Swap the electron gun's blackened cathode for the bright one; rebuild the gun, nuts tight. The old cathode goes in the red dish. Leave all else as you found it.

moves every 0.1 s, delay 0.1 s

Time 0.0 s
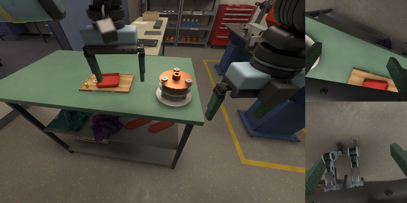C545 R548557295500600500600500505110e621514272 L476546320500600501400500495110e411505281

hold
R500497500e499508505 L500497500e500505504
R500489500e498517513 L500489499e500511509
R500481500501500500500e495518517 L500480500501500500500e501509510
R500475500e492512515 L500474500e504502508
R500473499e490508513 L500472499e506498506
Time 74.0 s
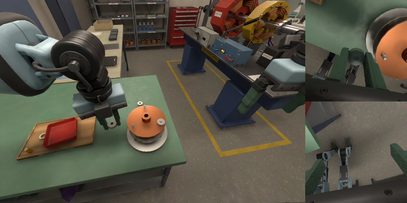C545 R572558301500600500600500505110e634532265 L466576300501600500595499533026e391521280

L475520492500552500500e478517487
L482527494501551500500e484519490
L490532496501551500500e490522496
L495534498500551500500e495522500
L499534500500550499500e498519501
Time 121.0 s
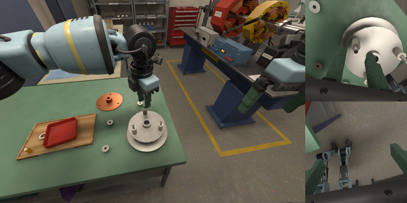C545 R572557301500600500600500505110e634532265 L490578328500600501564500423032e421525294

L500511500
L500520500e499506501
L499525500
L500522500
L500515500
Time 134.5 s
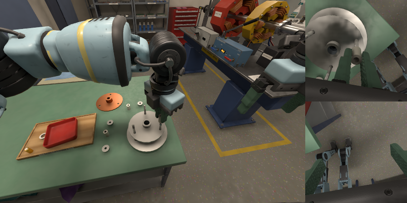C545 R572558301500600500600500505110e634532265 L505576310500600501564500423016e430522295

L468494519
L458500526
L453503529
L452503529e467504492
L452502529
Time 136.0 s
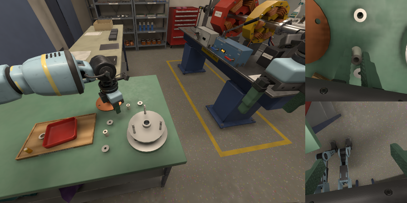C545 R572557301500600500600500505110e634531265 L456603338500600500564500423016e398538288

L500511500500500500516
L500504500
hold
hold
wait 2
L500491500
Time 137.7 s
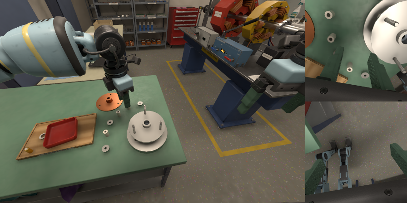C545 R572558301500600500600500505110e634532265 L473578327500600501560501420048e406526290

L542500471499501500500
L531502479500501500500e522495506
L518504488500501500500e513497503
L507503495
hold
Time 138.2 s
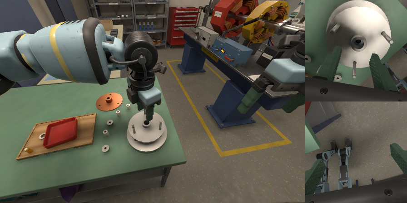C545 R572558301500600500600500505110e634532265 L492579315499600501559501419048e418524294

hold
hold
L500507500500501500500
L500514500500502500500
L500524499500503499500
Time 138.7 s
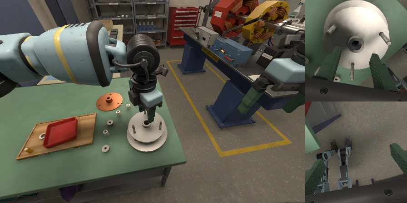C545 R572557301500600500600500505110e634532265 L493581315500600501558501418048e419524294

L500529499500504499500
L499527500500503500500
L500518500
L500508500500501500500
L500502500
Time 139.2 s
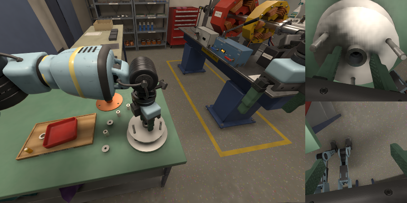C545 R572558301500600500600500505110e634532265 L493593314500600500554500416048e418531295

hold
L500500500500500500460
L500500500500500500460
L500500500500500500460
L500500500500500500469
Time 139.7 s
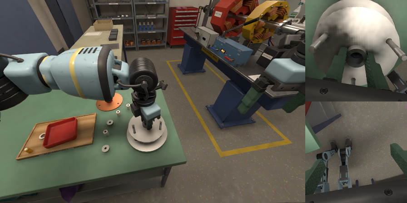C545 R572558301500600500600500505110e634532265 L493593314500600500554500416031e418531295

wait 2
L500493500
L500485500
L500475500
L500468500
L500467500
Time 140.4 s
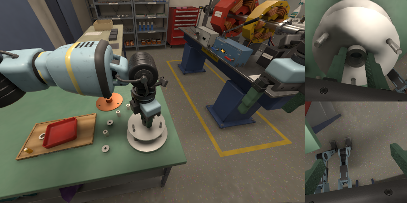C545 R572557301500600500600500505110e634532265 L493588314500600500554500416031e418529294

L499470501e500484497
L491477505e494487495
L480483510e485492494
L465492516e473500492
L454498521e466505490
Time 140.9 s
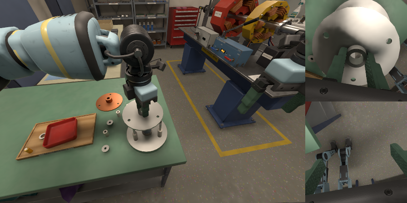C545 R572558301500600500600500505110e634532265 L488575316500600500554500416031e415523292

L449502523e465506488
L449502523e467505487
L449503523e471507487
L449505524e473509487
L450509523e477508488
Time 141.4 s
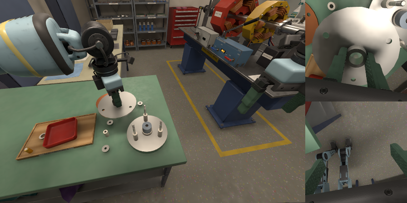C545 R572557301500600500600500505110e634532265 L459577329500600500553500415031e395527284

L451512523
L451514522
L451515522
L452514523
L452514523
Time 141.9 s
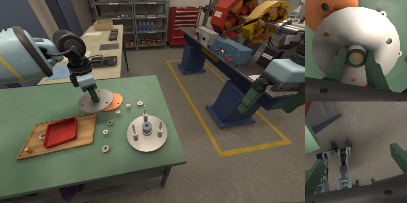C545 R572558301500600500600500505110e634532265 L432585341500600500553500415031e385534279

L452514523
L452515522
L451514522
L453515522
L460519519
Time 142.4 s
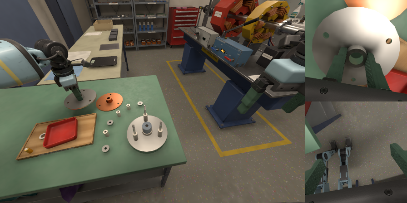C545 R572558301500600500600500505110e634532265 L405594353501600500554500416031e385539279

L470524515501500501500
L484527508
L496526503e503511502
L502518500e502506502
L502511500500500500517e502502501
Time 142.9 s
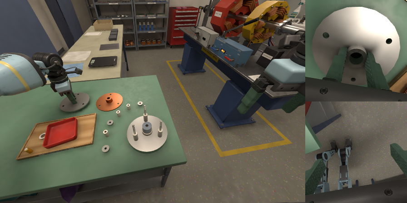C545 R572558301500600500600500505110e634532265 L393607358500600500554501416031e387545281

hold
hold
hold
hold
hold
hold
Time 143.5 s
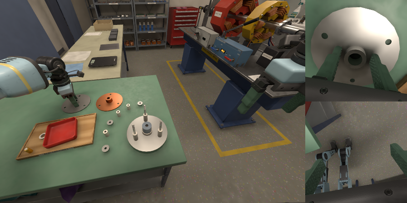C545 R572558301500600500600500505110e634532265 L394609358500600501554501416048e387546281

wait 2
L500494500
L502484499
L509473496500499500500
L519468491500499500503
L531473485500498500500
L541481481
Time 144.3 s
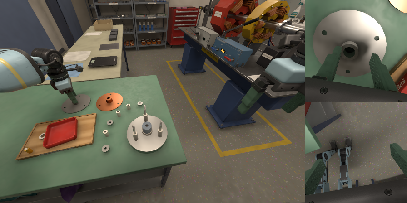C545 R572558301500600500600500505110e634532265 L398600356500600501554501416050e386541280

L546486479500499500500
L546486479500498499500
L546486478
L547486478499499500500
L547486479499499500500e510487506
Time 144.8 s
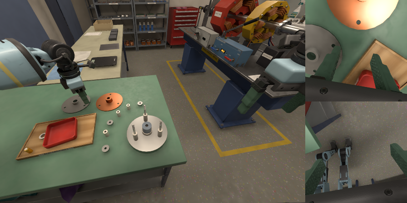C545 R572558301500600500600500505110e634532265 L422591345500600501557501418051e384536278

L546485479500498499500
L546486478
L546486479499499500500
L547486479499499500500
L547487479500498500500
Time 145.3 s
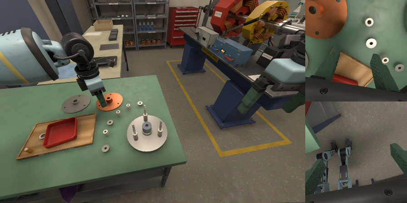C545 R572558301500600500600500505110e634532265 L447583334500600501559501419051e390530282

L546490478
L547492478499499500500
L547495478499499499500e529490512
L548498478500498499500
L546500478
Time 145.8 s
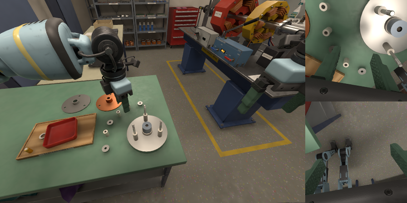C545 R572558301500600500600500505110e634532265 L473578323500600501561500421051e404526289

L543502480500499500500
L532511486500499500500
L519520491
L507522496500499499500
L502518499
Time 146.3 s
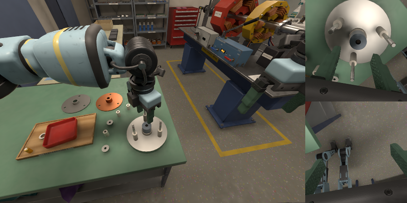C545 R572558301500600500600500505110e634532265 L493584314500600501563501422051e418527294

L500511500
L500504500
hold
hold
L500505500
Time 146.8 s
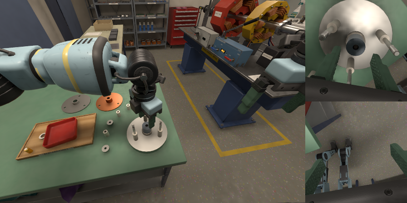C545 R572557301500600500600500505110e634532265 L493588314500600501564500423051e418529295

L500511500
L500519500
L500524500
L500522500
L500515500
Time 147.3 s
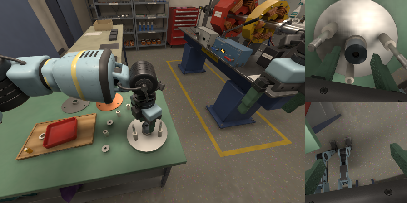C545 R572558301500600500600500505110e634532265 L493597314500600501563500423051e418533295

L500506500500500500500
hold
hold
L500500500500500500460
L500500500500500500460
L500500500500500500460
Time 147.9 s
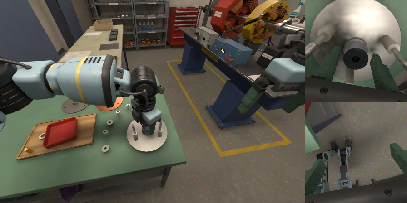C545 R572557301500600500600500505110e634532265 L493599314500600501563500423047e418535296

L500500500500500500490
L500500500500500500490
L500500500500500500490
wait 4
L500487500
L500472500e499481497
L500457501
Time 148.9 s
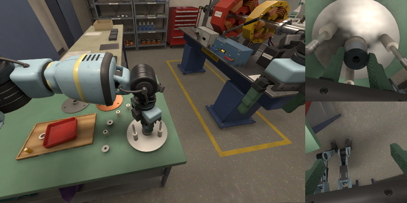C545 R572558301500600500600500505110e634532265 L493596314500600501563500423037e418534295

L499451500
L496457499
L489469496
L475484490
L461494484
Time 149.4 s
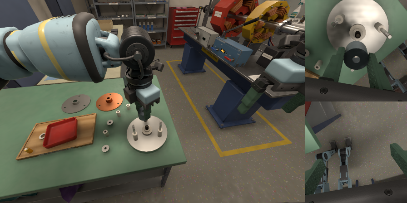C545 R572558301500600500600500505110e634532265 L489575313500600501563500423037e416523293

L453499481
L450501479
L451507479e454505475
L452514480e455508472
L454522481
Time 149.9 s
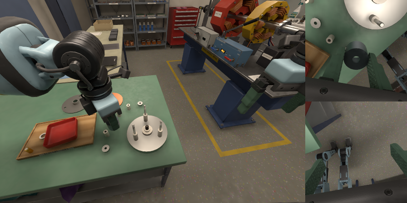C545 R572558301500600500600500505110e634532265 L464577302501600501563501423037e392524282

L457527482
L459529483
L460531483
L466535485
L474537488e482516476
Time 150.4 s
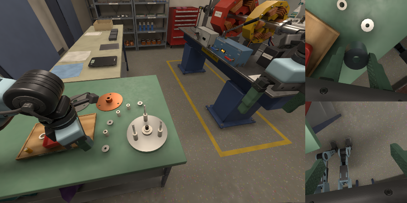C545 R572557301500600500600500505110e634532265 L442592292501600501563500423037e372534264

L486534494
L496528498
L500518500
L500510500500500500514
hold
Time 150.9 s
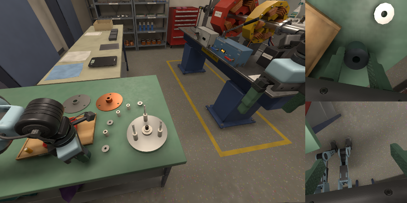C545 R572558301500600500600500505110e634532265 L436608290500600501563500423043e367542258

hold
hold
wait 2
L500492500
L502482501
L511472505
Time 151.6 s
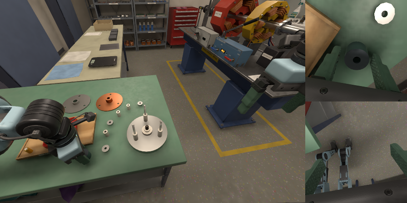C545 R572558301500600500600500505110e634532265 L436607290500600501563500423051e367541258

L521467509500500501479
L531466513e525478530
L538468516
L541470518
L543472518
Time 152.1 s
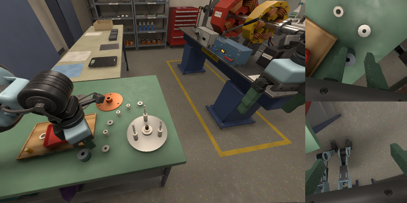C545 R572558301500600500600500505110e634532265 L449590295500600501563501423030e376532270

L545476519
L547482520e544486528
L549491520e546490526
L550497521e548495524
L549501520e547498520
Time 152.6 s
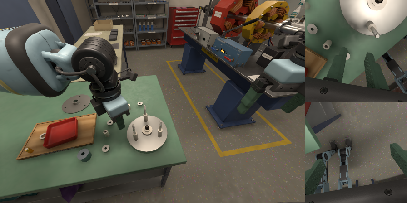C545 R572558301500600500600500505110e634532265 L474579306499600501563501423030e399525286

L544503518e543500515
L530514513e529506510
L515526507
L504528503
L500522500
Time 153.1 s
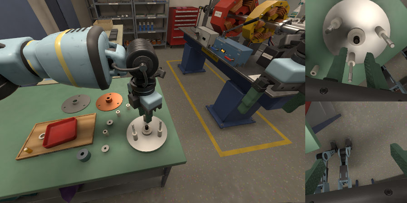C545 R572557301500600500600500505110e634531265 L493586314499600500563501423030e419528295

L499512499
L500504500
hold
hold
L500504500
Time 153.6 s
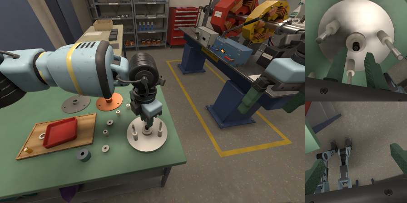C545 R572557301500600500600500505110e634532265 L493590314500600501563501423030e419530295

L500509500
L500516500
L500520500
L500518500
L500512500
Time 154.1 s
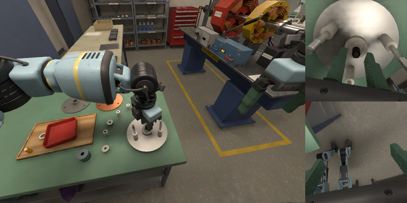C545 R572557301500600500600500505110e634532265 L493597314500600501563501423030e419533295

L500506500
hold
hold
L500500500500499499470
hold
L500500500500500500500
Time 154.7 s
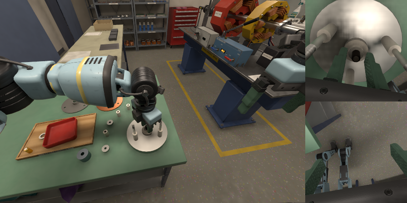C545 R572557301500600500600500505110e634532265 L493600314500600501564501423025e419535296

hold
hold
hold
L500486500
L500471500
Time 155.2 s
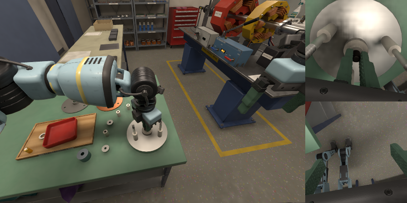C545 R572557301500600500600500505110e634532265 L493600314500600501564501423012e419535296

L500457501500499500500
L499452501500498500500
L494458500500498500500e496476494
L486470500499498500500
L470484500499498500500
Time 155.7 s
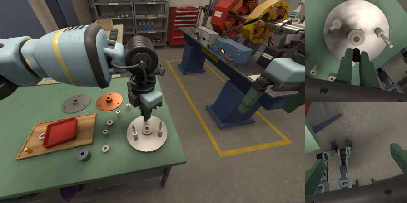C545 R572558301500600500600500505110e634532265 L492579315500600501565501424012e417525294

L454496500500498500500
L446500500500498500500
L444502500500497501500
L444506500500497501500e456506476
L445511500500497500500e457508473
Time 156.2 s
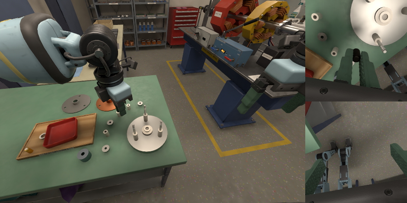C545 R572558301500600500600500505110e634532265 L469576314500600501569500427012e397525285

L446515500500498500500e460511472
L447518500500498501500
L447519500500497501500
L448520500499497500500
L448520500500497500500
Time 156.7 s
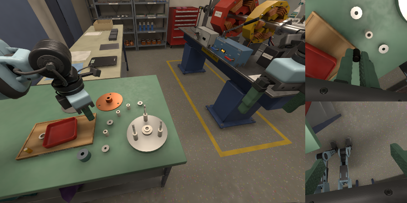C545 R572557301500600500600500505110e634531265 L439583313500600501572501431012e376531269

L447519500e476512468
L448519500500498500500e479508468
L451518501500497500500
L462514500
L475510500500499501500
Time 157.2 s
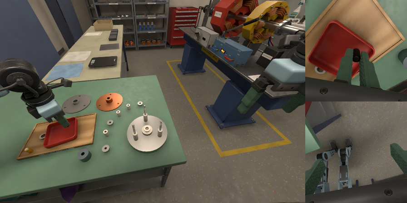C545 R572558301500600500600500505110e634532265 L411595313501600501575500434012e364538252

L489504500
L497501500
hold
hold
L500506501
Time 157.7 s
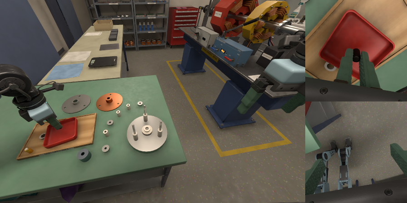C545 R572558301500600500600500505110e634532265 L404597313500600500576500435012e362540248

L500513501
L501517500
L501516500
L500512500
L500507500500499500518
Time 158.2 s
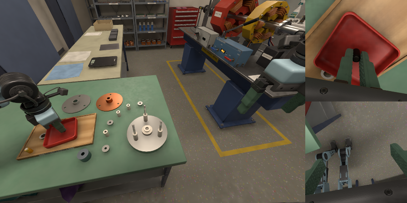C545 R572558301500600500600500505110e634532265 L404604313500600500576500435012e362542249

L500503499
L500501500
hold
L500500500
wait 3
L500493500
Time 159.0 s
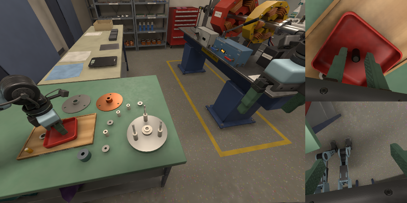C545 R572558301500600500600500505110e634532265 L404605313500600500576500436030e362542249

L499486499
L494483495
L488485489
L477491479
L469498471
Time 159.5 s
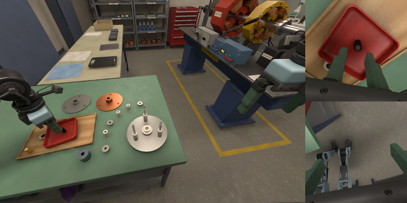C545 R572558301500600500600500505110e634532265 L401598309500600501576501435030e359541242

L465502467
L467502468
L475501476
L484501485
L492501494
